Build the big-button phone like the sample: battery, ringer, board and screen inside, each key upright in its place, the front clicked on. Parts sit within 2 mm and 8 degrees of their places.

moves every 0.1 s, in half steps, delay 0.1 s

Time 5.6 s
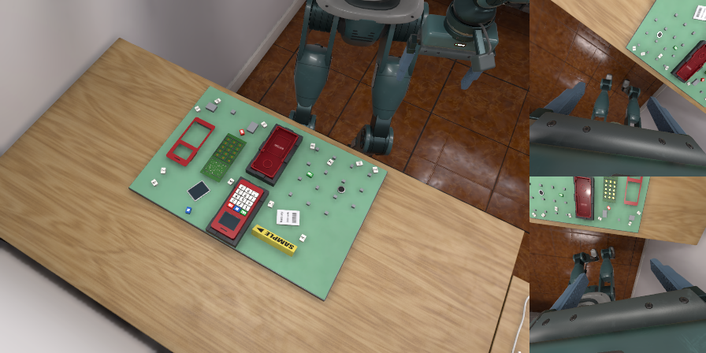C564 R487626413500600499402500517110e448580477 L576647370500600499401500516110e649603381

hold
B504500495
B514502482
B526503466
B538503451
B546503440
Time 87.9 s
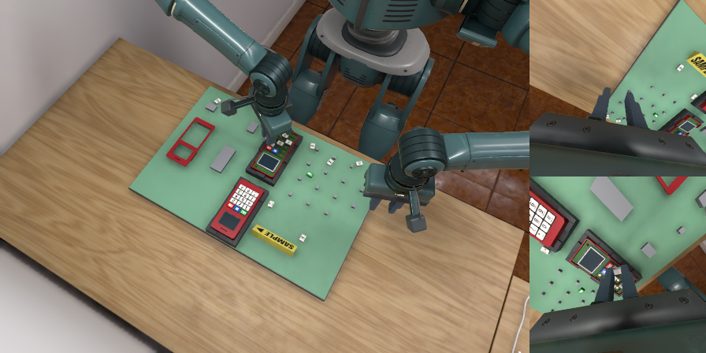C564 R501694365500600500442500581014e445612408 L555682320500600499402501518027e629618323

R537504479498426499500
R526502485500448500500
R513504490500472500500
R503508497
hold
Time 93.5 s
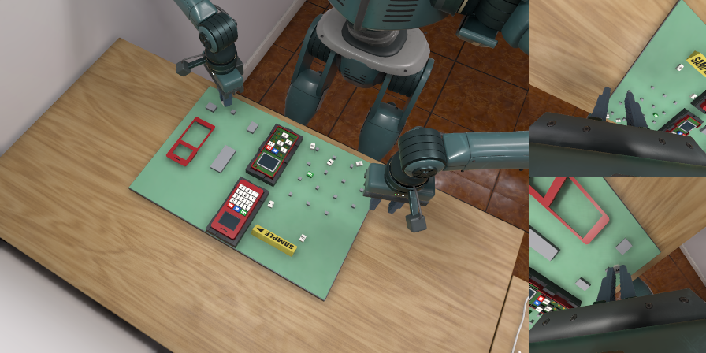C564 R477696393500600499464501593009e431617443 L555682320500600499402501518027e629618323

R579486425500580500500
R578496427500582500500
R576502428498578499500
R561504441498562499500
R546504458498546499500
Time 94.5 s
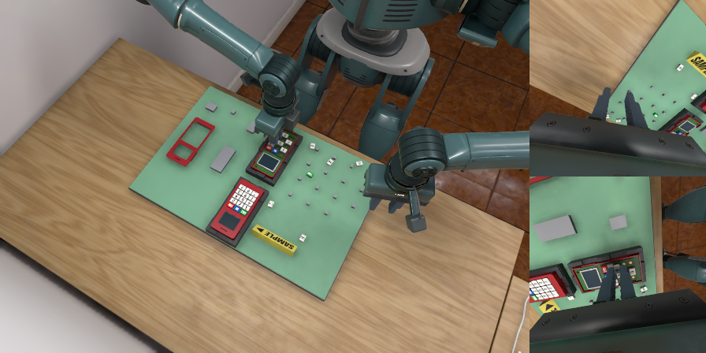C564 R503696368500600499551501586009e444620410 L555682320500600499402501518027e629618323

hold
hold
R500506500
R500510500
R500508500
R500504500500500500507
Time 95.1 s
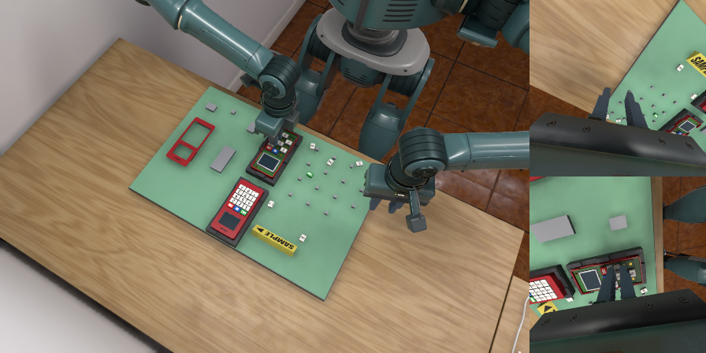C564 R503697368500600499551501586009e444621410 L555682320500600499402501518027e629618323

R500500500
hold
hold
hold
hold
R500492500 L483504495500506500492
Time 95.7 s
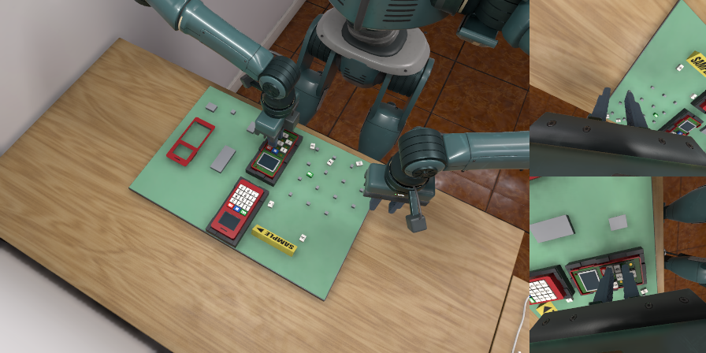C564 R503697368500600499551501586016e444621410 L555682320500600499402501518027e629618323

R496482500500498500510e498484504 L461508490500510500500
R479478504500492500500e488480519 L437516485500516500500
R459478511500484500500e479480535 L423522483500522500500
R433472515500474500500e466480560 L414528482500524500500
R414466520502468501500 L413536479500522500500
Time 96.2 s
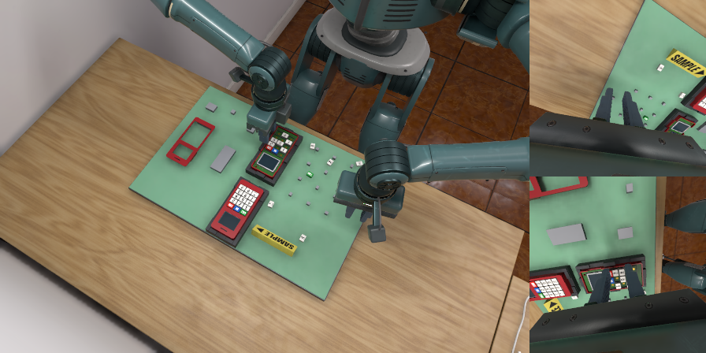C564 R494691370500600499540501592026e439616418 L537687316501600499406501534019e611621320

R408466522502464501500 L415542480499522502500
R406468522500464500500 L420544479499522502500
R406476522500464500500 L435540484499518502500
R406482522502464501500 L453530489497514501500
R408488522500464500500e489496567 L477516493
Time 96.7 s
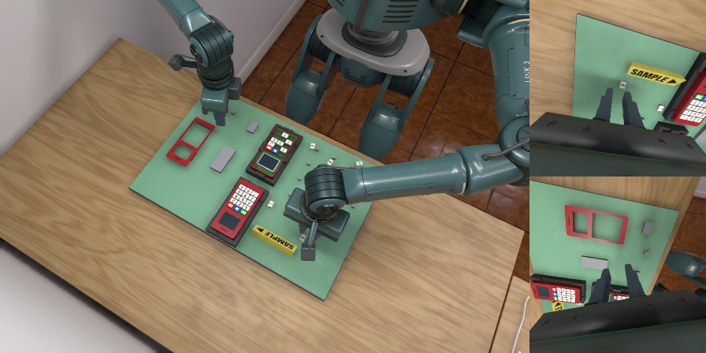C564 R468684377500600499507501600026e431614441 L518698311500600499414501551019e590628321

R411494521500464500500 L494508498e493498501
R428496517499470502500
R449500513501480503500 L500500500500500500500
R472500506502490501500
R491500501500496500500 L501500498
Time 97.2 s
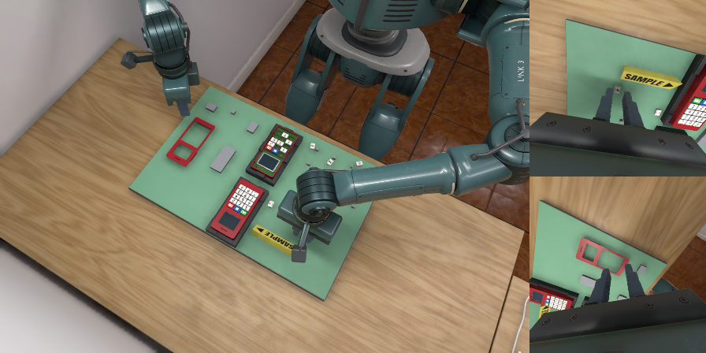C564 R450683381500600499484501599026e430614452 L517699311500600499414501551019e589628322

hold
hold
L500514500500498500500
L500526500
L500524500
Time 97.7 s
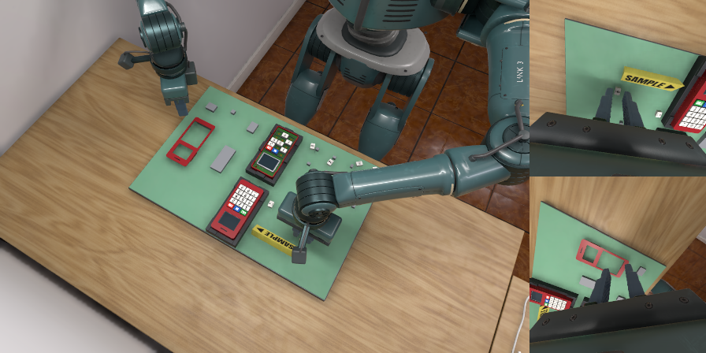C564 R450683381500600499483501599026e430614452 L517701310501600499414501550019e589629322

L500512500
hold
L500500500500500500490
hold
hold
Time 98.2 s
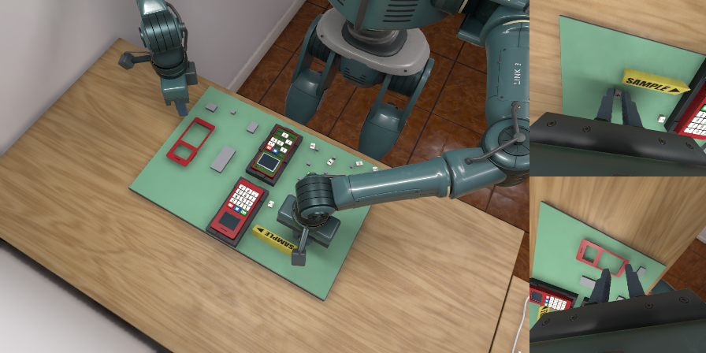C564 R450683381500600499483501599026e430614452 L517703310500600499414501551010e589630322

hold
hold
L500500500500500500497
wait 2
L500490500
L498480504500496500500
L496478520500482500500
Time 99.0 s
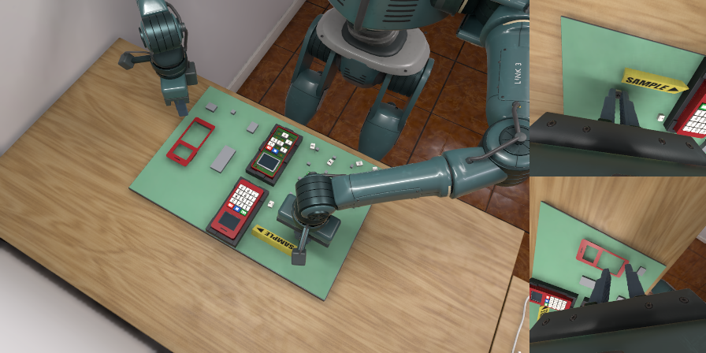C564 R450683381500600499483501599026e430614452 L517701311500600499413501549009e589629322

L495482543500464500500
L491478568500444500500
L488474586502426501500
L487478594502420501500
L486482596501418498500
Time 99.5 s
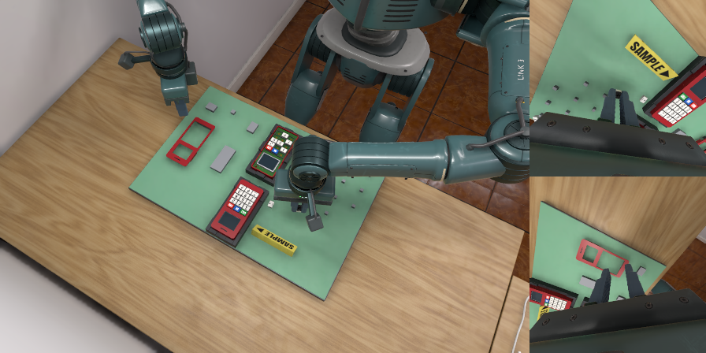C564 R450683381500600499483501599026e430614452 L514695330500600499400500496009e587626322

L486488596501418498500
L486494596500416500500e463492511
L486500596500418500500e460498514
L486504592502420501500
L488506575502434501500
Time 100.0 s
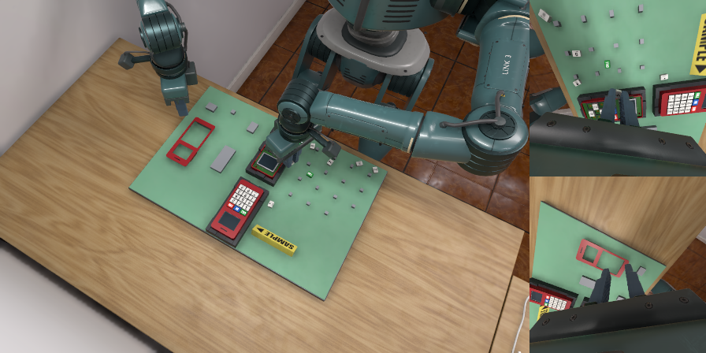C564 R450682381500600499483501599026e430614452 L510694357500600499432500427009e577626325

L493506553500454500500
L497506529500476500500
L499508508500492500500
L500506500
L501504498
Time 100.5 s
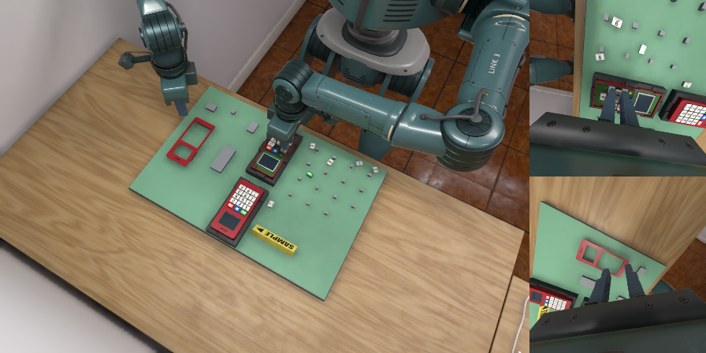C564 R450683381500600499483501599026e430614452 L509695364500600499450499414009e573627327

hold
hold
hold
L500506500
L500510500
L500508500
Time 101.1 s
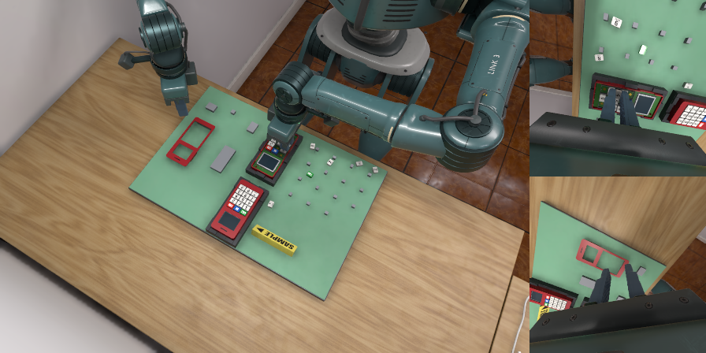C564 R450683381500600499483501599026e430614452 L509697364500600499449499414009e573628327

L498502499500500500507
hold
hold
hold
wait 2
L500492500
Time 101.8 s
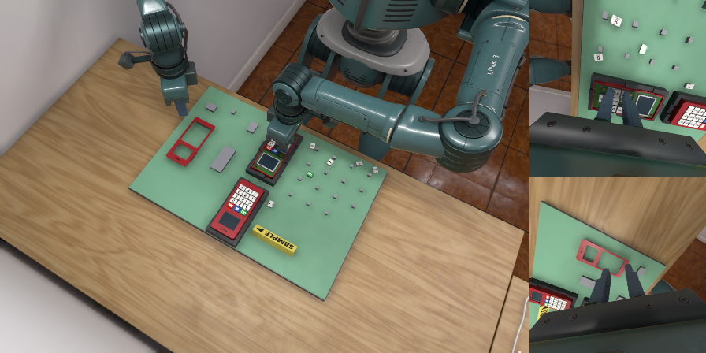C564 R450683381500600499483501599026e430614452 L509697364500600499449499414016e573628327

L499484497500500500507
L496484479500498500500
L489488454
L481490427500496500500
L476492408500494500500
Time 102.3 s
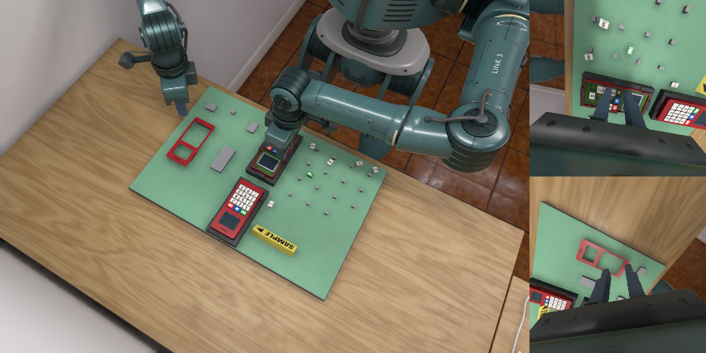C564 R450683381500600499483501599026e430614452 L507693354500600499451499413023e575626326

L473500400500494500500
L474510402500494500500
L479514422500496500500
L486512446500496500500
L492508473
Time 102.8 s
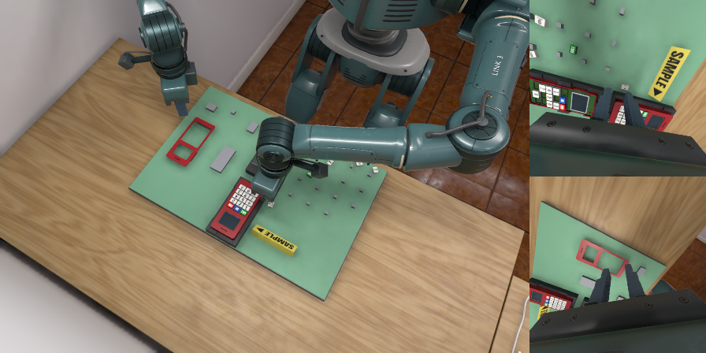C564 R450683381500600499483501599026e430614452 L501695331501600500456500410023e574628327

L497504492
hold
hold
hold
L500516500499498502500
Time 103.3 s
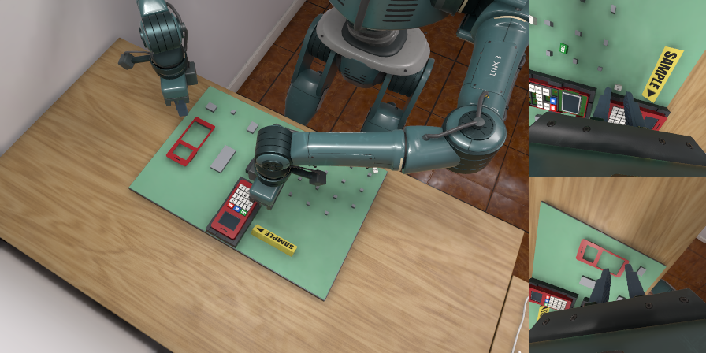C564 R450683381500600499483501599026e430614452 L500696330501600500456500410023e574628327

L498530499
L500532500500498500500
L500524500
L500516500
L500510500
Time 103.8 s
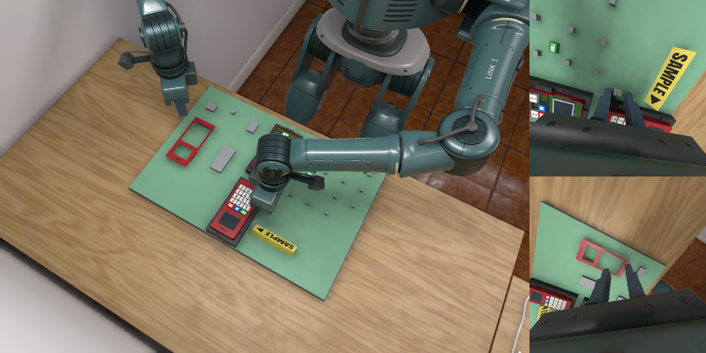C564 R450683381500600499483501599026e430614452 L500702330500600499457499410023e573632328

L500506500
L500502500500500500488
hold
hold
hold
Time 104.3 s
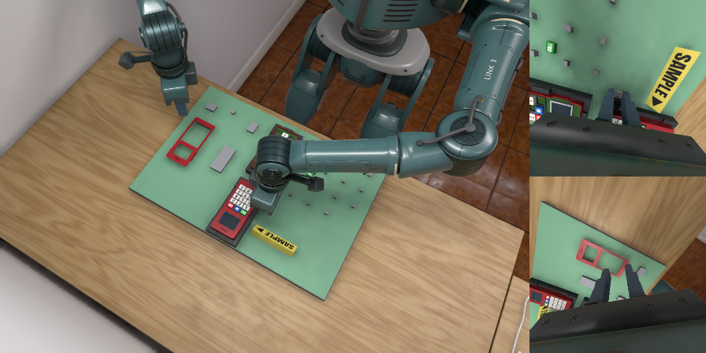C564 R450683381500600499483501599026e430614452 L500703330500600499457499410014e573632328

hold
L500500500500500500497
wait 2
L500468500
L501440503500496500500
L506452518500480500500
L512478540500458500500
L519488562500432500500
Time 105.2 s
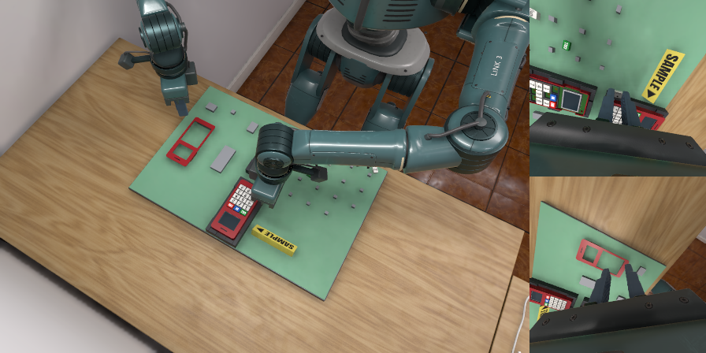C564 R450683381500600499483501599026e430614452 L501694333500600499468499405014e575627326

L526488578501414498500
L527490585501406498500e505492498
L528496590500402500500e497496501
L528506590502402501500e492502503
L527512585502404501500
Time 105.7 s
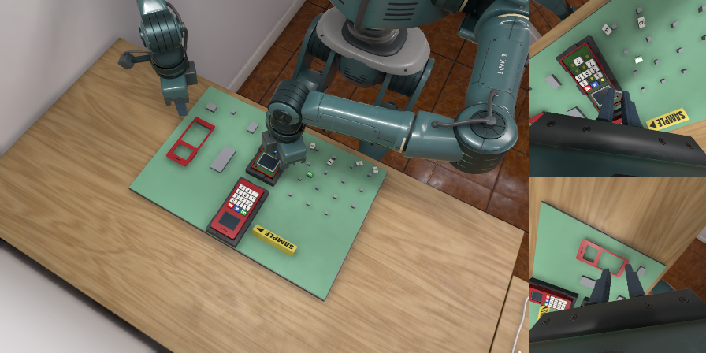C564 R450683381500600499483501599026e430614452 L508692355500600499549499413014e576626326

L522510568501422498500
L514510549501446498500
L507510525500470500500
L503508508
L500506500
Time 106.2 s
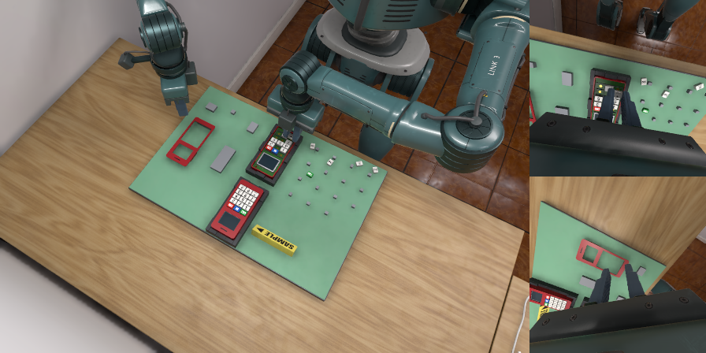C564 R450683381500600499483501599026e430614452 L512695369499600499586500450014e573629327

L500504500
L500502500
hold
hold
L498504499
L498508499
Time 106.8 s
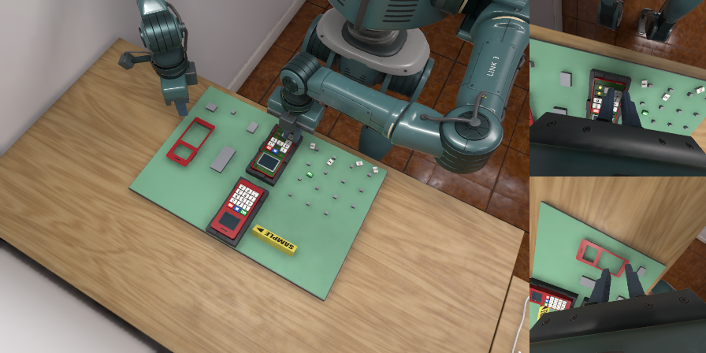C564 R450683381500600499483501599026e430614452 L512696369499600499586500450014e573629327

L500508500
L500504500501500498506
L500500500
hold
hold
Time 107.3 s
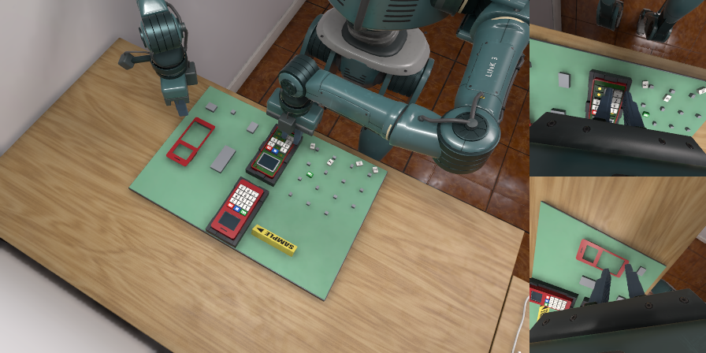C564 R450683381500600499483501599026e430614452 L512697369500600499586499449020e573630327

hold
hold
L500490500
L503484497500502500500
L520486493500512500500
L540492486500524500500
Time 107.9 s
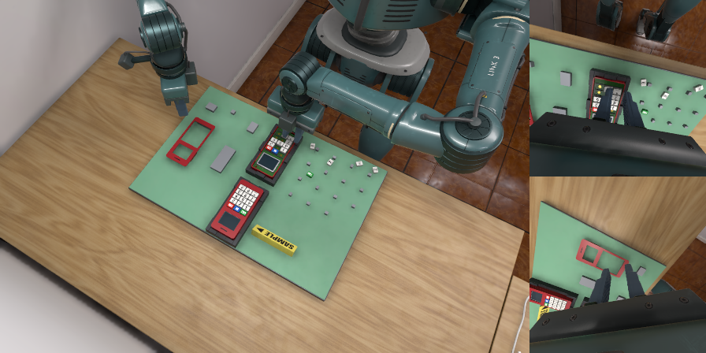C564 R450683381500600499483501599026e430614452 L514695368500600499584499446020e575628326

L563494479500538500500
L581494473500550500500
L590500471500554500500
L590508471500554500500
L591516469500556500500
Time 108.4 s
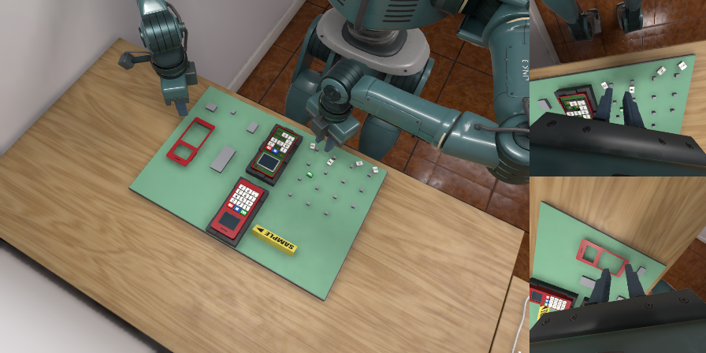C564 R450683381500600499483501599026e430614452 L536694361500600499552499415020e597626320

L586520471500554500500e595494496
L570518477501542498500e575492501
L550514484501530498500
L525510491500516500500
L508506497
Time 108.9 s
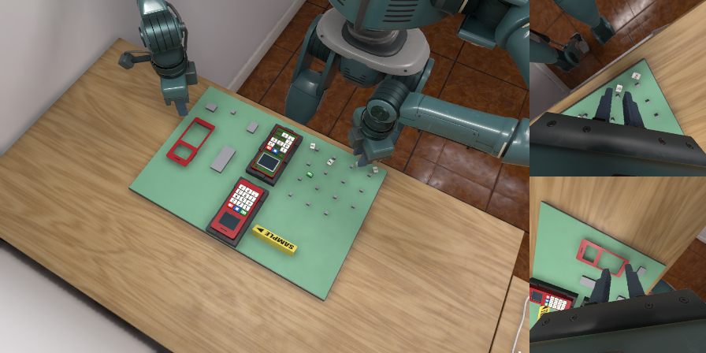C564 R450683381500600499483501599026e430614452 L552699356499600500520500402020e616625320

L500502500
hold
hold
L500514500
L500526500498502499500
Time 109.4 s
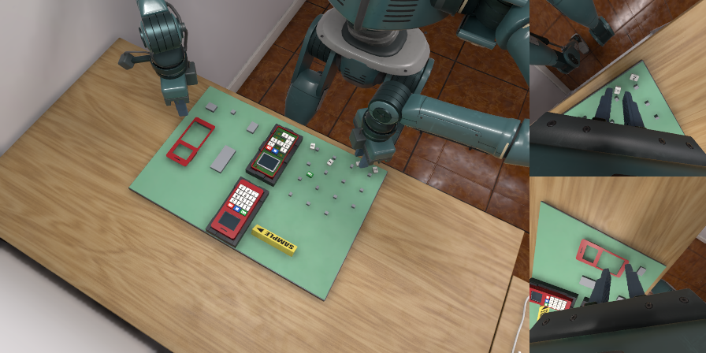C564 R450683381500600499483501599026e430614452 L552700356500600500520500402020e616626320

L500522500
L500512500
hold
L500502500500500500489
hold
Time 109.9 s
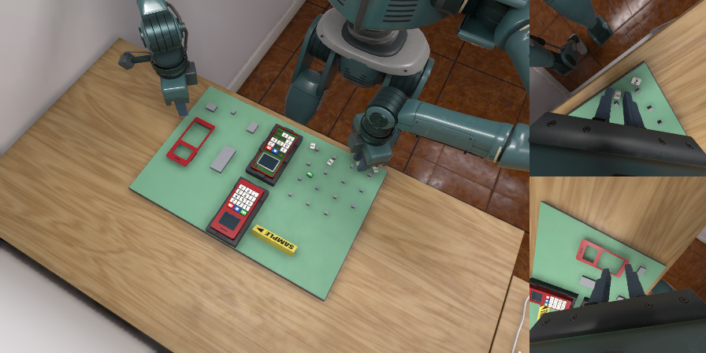C564 R450683381500600499483501599026e430614452 L552704356500600499519499402015e615628320

hold
hold
hold
L498498499500500500497
hold
L500500500
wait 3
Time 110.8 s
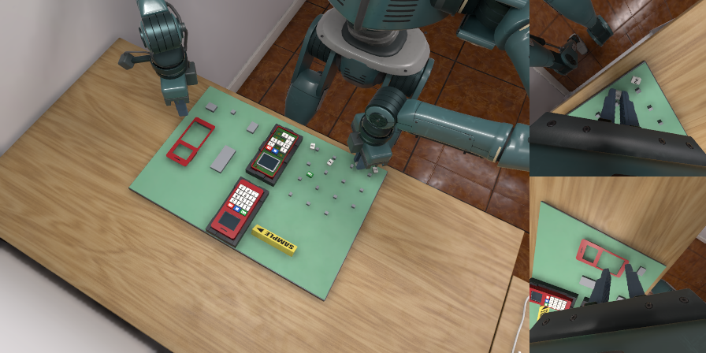C564 R450683381500600499483501599026e430614452 L552704356500600499519499402009e614628320

L500486500
L497474503
L476474510500510500500
L454478517500522500500
L424476527500532500500
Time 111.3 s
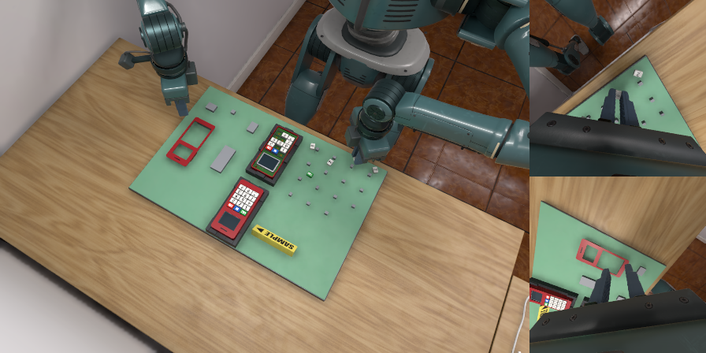C564 R450683381500600499483501599026e430614452 L547698358500600499511499401009e609625320

L403474535501542498500e387486505
L397478539501546498500e384486514
L394486540502546501500e388492525
L394496540501546503500
L398500537499546502500
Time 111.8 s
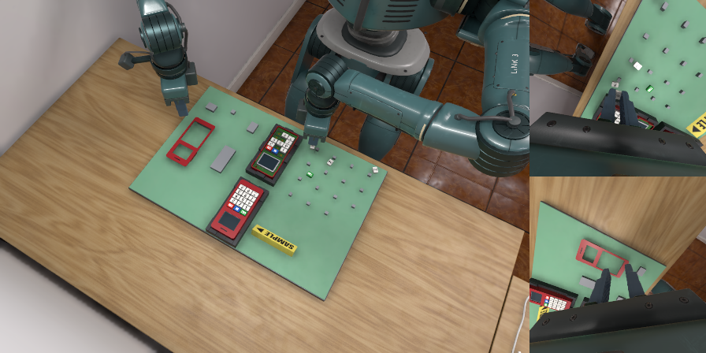C564 R450683381500600499483501599026e430614452 L519693368500600499469499405009e577623325

L418506531499536502500
L441506523501526503500
L469508511502514501500
L492508503
L501508498
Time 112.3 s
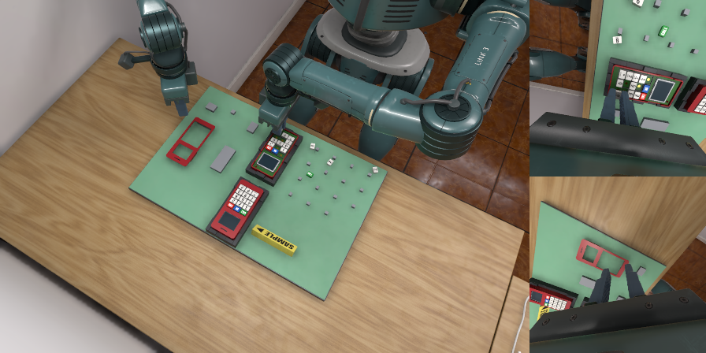C564 R450683381500600499483501599026e430614452 L505695373501600500449500414009e565625331

hold
hold
hold
L500506500
L500510500
L500508500
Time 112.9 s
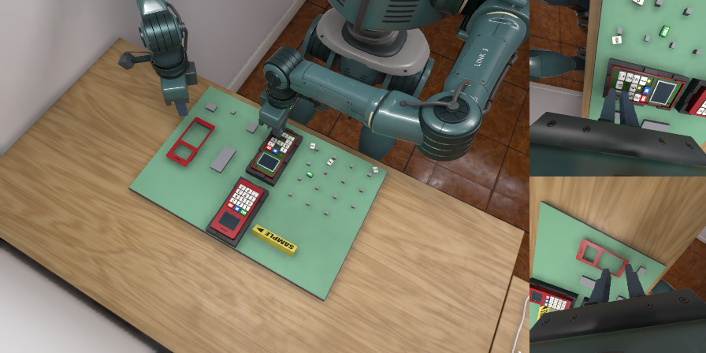C564 R450683381500600499483501599026e430614452 L505697373500600500449500414009e565626331

L500504500497498501507
L500500500
L500498500500500500500
hold
hold
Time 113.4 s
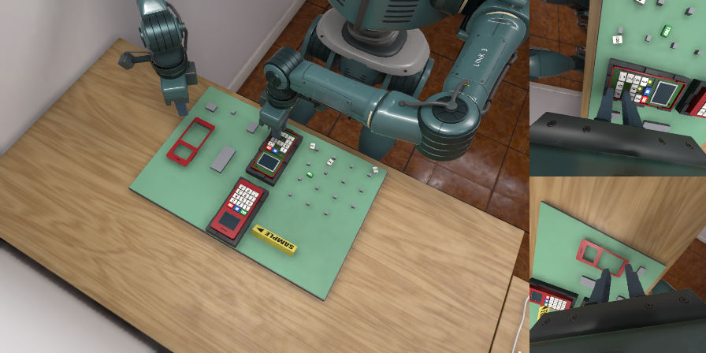C564 R450683381500600499483501599026e430614452 L505697373500600499450499413016e565626331

hold
L500492500
L505484498500500500507
L523484492500494500500
L544490484500486500500
L571492471500476500500
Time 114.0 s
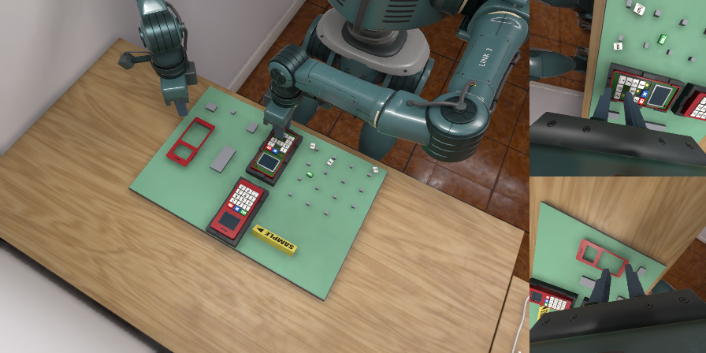C564 R450683381500600499483501599026e430614452 L510694371500600499455499411023e570624329

L593492463500470500500
L600494462500468500500
L600500462501466498500
L603508461501466498500
L602512463501468498500e616494488
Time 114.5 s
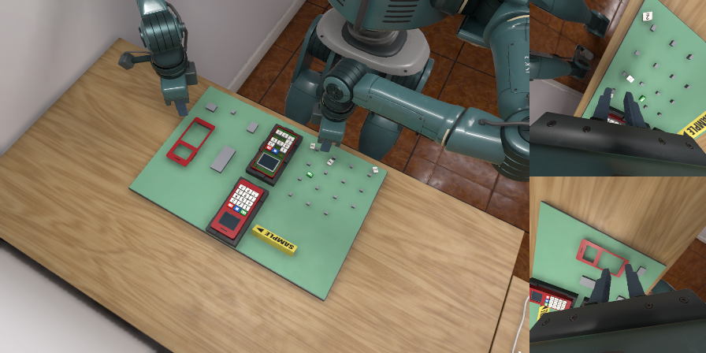C564 R450683381500600499483501599026e430614452 L537694361500600499484499401023e598623320

L600518462501468498500
L596522462499468497500
L580520470500474500500
L556514480500482500500
L529508488499490497500
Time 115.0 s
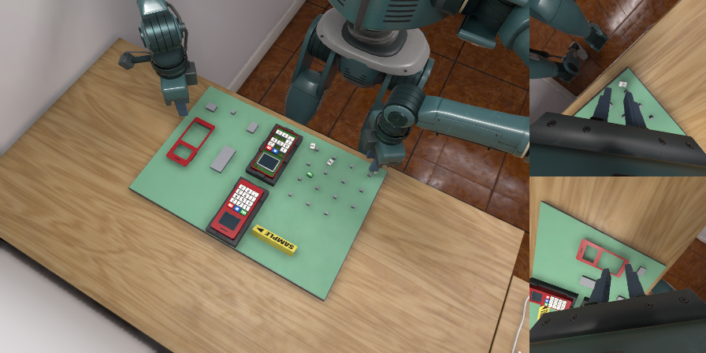C564 R450683381500600499483501599026e430614452 L561698352499600500510500401023e627624322

L508506497
hold
L500500500
hold
hold
L498514499
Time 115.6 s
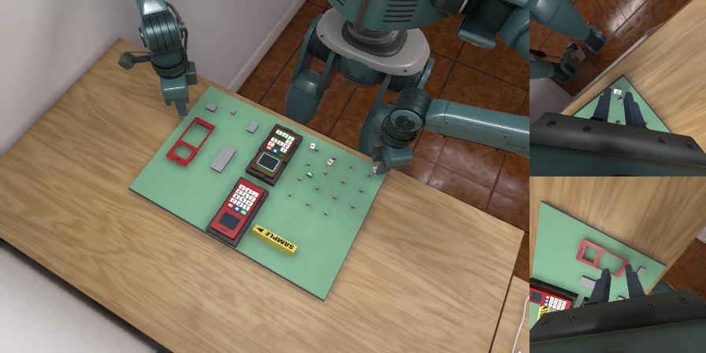C564 R450683381500600499483501599026e430614452 L562699352501600499511499401023e627624323

L498526499501498503500
L500522500
L500512500500500500500
hold
L500502500500500500488
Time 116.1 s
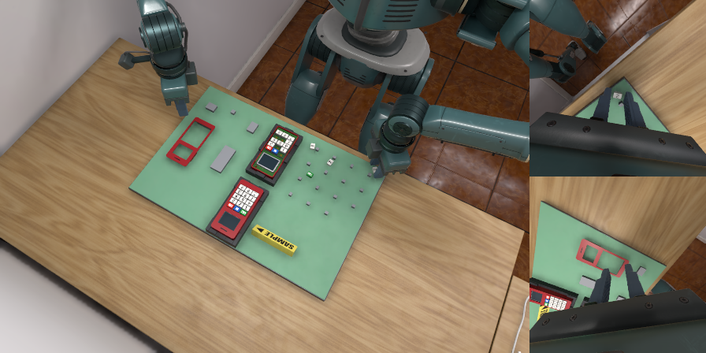C564 R450683381500600499483501599026e430614452 L562703352500600500512500401023e627627323

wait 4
L500500500500500500497
hold
hold
L500486500
L497472501500498500500
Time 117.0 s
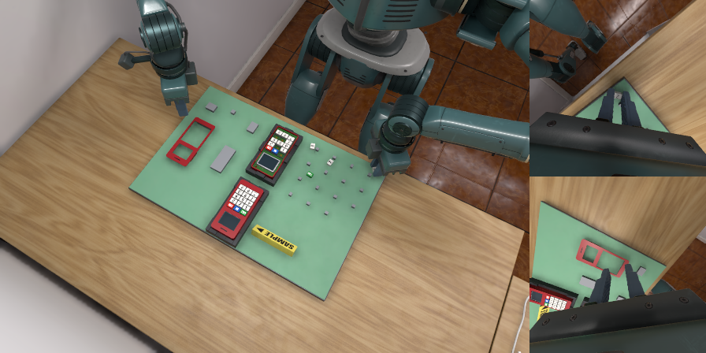C564 R450683381500600499483501599026e430614452 L562703352500600500512500401014e627626323

L479474504500490500500e477482493
L455480509500480500500
L427480515500466500500
L405478519500456500500
L398478522500454500500
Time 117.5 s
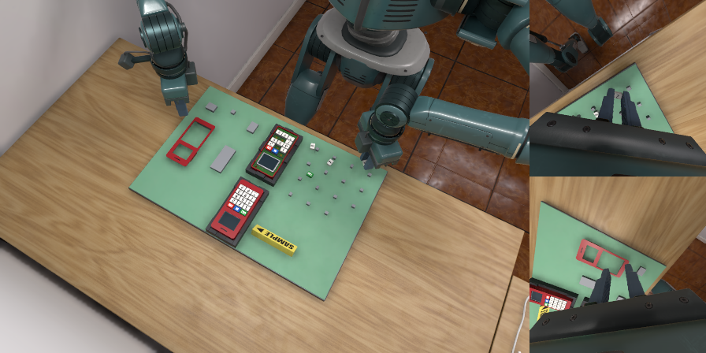C564 R450683381500600499483501599026e430614452 L549696354500600499532500405014e610624320

L398482522500452500500
L396490521500452500500e393504512
L396496521500452500500e396504520
L398502522500452500500e402508526
L403506520499454502500
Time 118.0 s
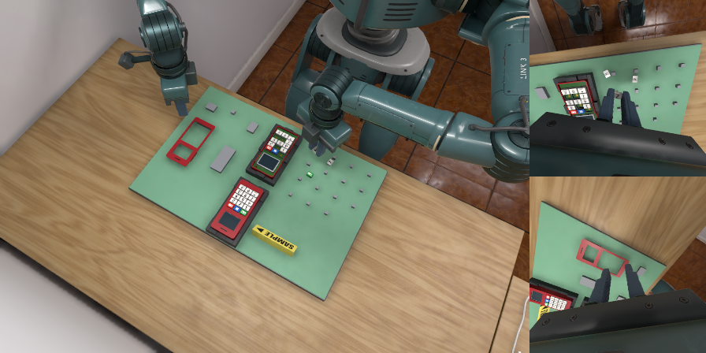C564 R450683381500600499483501599026e430614452 L520693360501600499571499429014e581626324

L420506516499464502500
L445506512499474502500
L472508506499486502500
L492508499
L499506497
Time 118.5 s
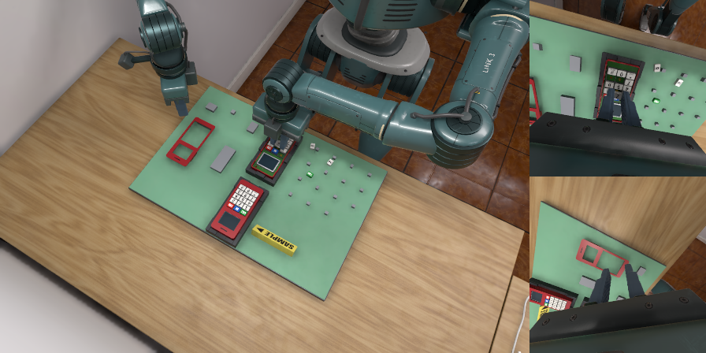C564 R450683381500600499483501599026e430614452 L504695364500600499586499450014e569628329

L501504498
hold
hold
hold
L500506500
L500510500
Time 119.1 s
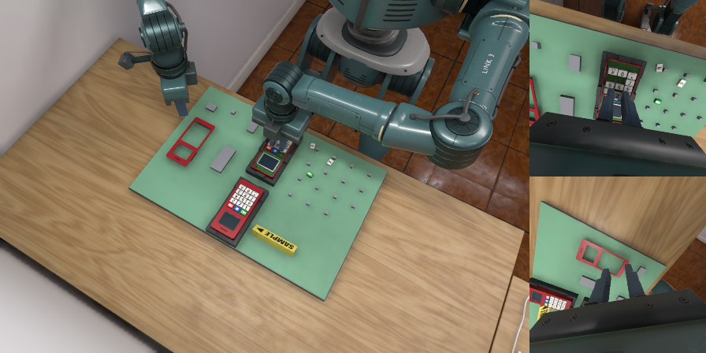C564 R450683381500600499483501599026e430614452 L504696363500600499586500449014e570629329

hold
L500502500500500500506
hold
hold
hold
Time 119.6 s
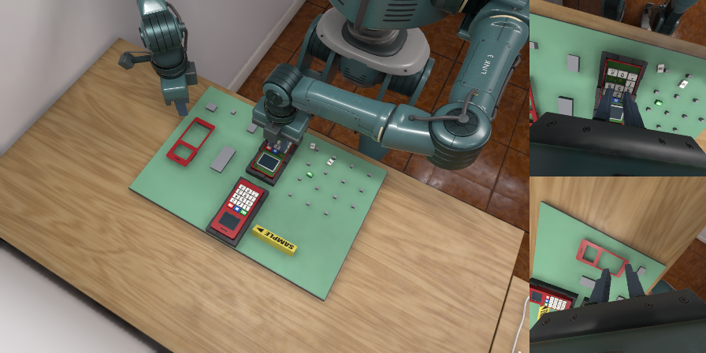C564 R450683381500600499483501599026e430614452 L504697363500600499586500449020e570629329

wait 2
L500490500
L503484499500500500503
L519486486500502500500
L536494470500506500500
L559502451500508500500
